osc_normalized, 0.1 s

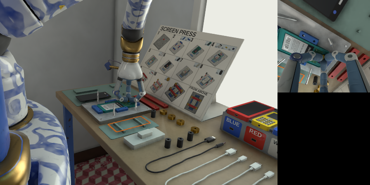R 339 -377 18, 0 0 -100, 25 -97 0, 8, tips 0 -12 132, 10 6 133, -10 6 133. Base. Camera -441 -117 359, 88 -33 -35, -33 -94 6

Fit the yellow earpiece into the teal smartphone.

[0.000, 0.000, 0.000, 0.000, 0.000, 0.000, 1.00, 0.000, 0.000, 0.000, 0.000, 0.000, 0.000, 0.000, 0.000, 0.000, 0.000, 0.000, 0.000]
